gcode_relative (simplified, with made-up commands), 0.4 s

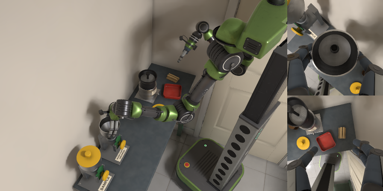R 482 -48 303, 33 9 -94, 27 -96 0, 90, tips 0 -54 146, 12 53 147, -12 53 147. L 396 663 289, 17 29 -94, 86 -50 0, 105, tips 0 62 146, 12 -59 147, -12 -60 147. Base. Camera -268 1051 1376, 48 -46 -75, -70 -71 -1

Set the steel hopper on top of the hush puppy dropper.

T1 G91 G1 X0.0 Y0.0 Z0.0 A0.0 B0.0 C0.0 S89.9
T2 G91 G1 X1.8 Y2.8 Z-5.3 A-0.3 B0.5 C0.0 S90.1
